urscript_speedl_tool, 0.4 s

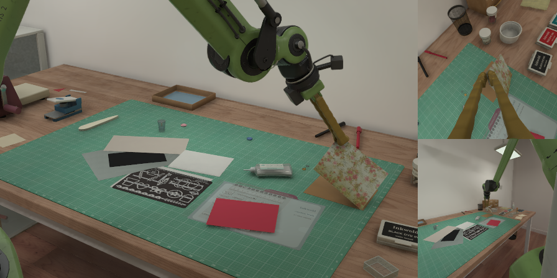R 289 454 1036, 56 82 13, 23 -1 -97, 2. Camera 593, 0 41 91, 100 0 0

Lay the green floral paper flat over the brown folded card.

speedl(in_tool([-0.049, -0.065, 0.062, 0.02, -0.02, -0.03]), a=5)
rq_move(239)
